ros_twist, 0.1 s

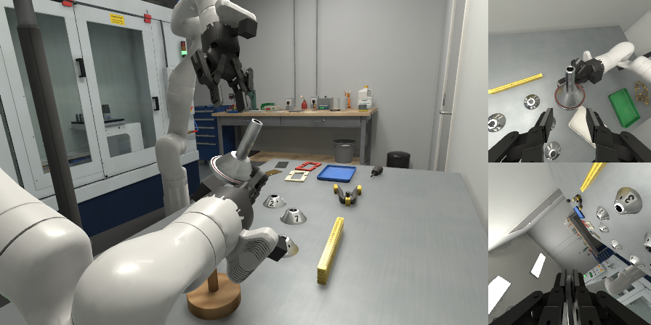R 631 74 198, -30 95 -1, -59 -19 -79, 9. L 549 118 350, 41 -33 -85, -21 -94 26, 50. Camera 922 -301 365, -62 75 -25, 78 62 -5

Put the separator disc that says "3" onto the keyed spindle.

right_twist: {linear: {x: 0.000, y: 0.000, z: 0.000}, angular: {x: 0.00, y: 0.00, z: 0.00}}
right_gripper: {position: 0.000}
left_twist: {linear: {x: -0.022, y: 0.079, z: -0.069}, angular: {x: -0.02, y: -0.19, z: -0.49}}
left_gripper: {position: 0.043}
